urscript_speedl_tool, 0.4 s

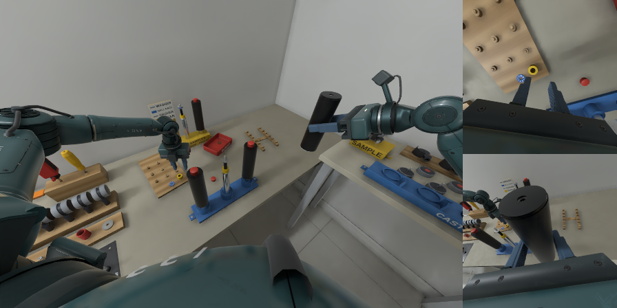R 251 243 381, -58 51 64, 74 0 67, 49. L -224 508 454, -1 100 -1, 100 1 1, 36. Base. Head 15 43. Camera 600, 0 69 73, 100 0 0

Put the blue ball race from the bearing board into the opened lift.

speedl(in_tool([0.000, 0.000, 0.000, 0.00, 0.00, 0.00]), a=5) # right
rq_move(165) # right
speedl(in_tool([0.000, 0.000, 0.000, 0.00, 0.00, 0.00]), a=5) # left
rq_move(172) # left
set_base([-0.036, 0.023, 0.175])
set_head([0.00, 0.00])
